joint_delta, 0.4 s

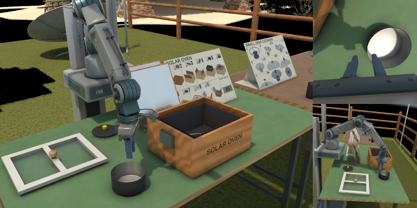R joints 31 55 21 87 -25 43 -46, 613 -165 96, -1 1 -100, 73 -68 -1, 32. Torso joints 599. Base. Camera 1415 -607 656, -76 52 -39, 57 82 -2

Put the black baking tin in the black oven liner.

R499502498497499499501500
